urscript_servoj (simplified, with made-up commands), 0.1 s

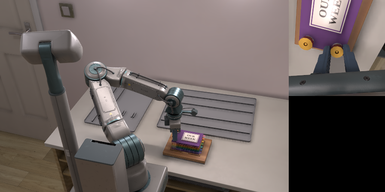R joints -46 68 -94 140 73 76 159, 351 -113 94, 1 1 -100, -95 -31 -1, 22. Torso joints 499. Base. Camera -898 -452 1285, 75 29 -59, 31 -95 -6
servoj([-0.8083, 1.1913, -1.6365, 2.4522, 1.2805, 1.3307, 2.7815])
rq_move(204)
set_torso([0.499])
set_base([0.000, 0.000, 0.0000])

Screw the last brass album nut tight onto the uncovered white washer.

servoj([-0.8020, 1.2592, -1.6620, 2.4516, 1.3075, 1.4006, 2.9905])
rq_move(180)
set_base([0.000, 0.000, 0.0002])
